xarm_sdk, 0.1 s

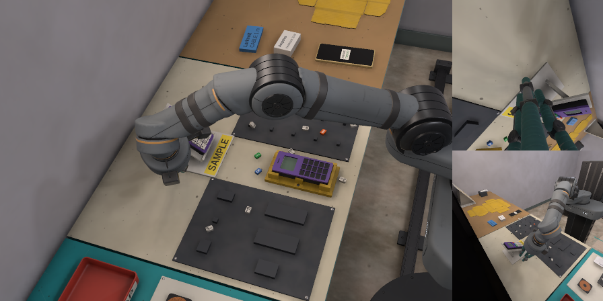R 721 30 823, 20 -42 -89, 98 3 20, 25. Camera 265 735 1830, 27 -59 -76, -94 -34 -7
arm.set_servo_cartesian([720.9, 30.0, 823.5, 167.1, 24.5, 86.6])
arm.set_gripper_position(169)

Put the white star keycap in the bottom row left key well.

arm.set_servo_cartesian([726.0, 25.6, 818.5, 168.9, 13.6, 84.7])
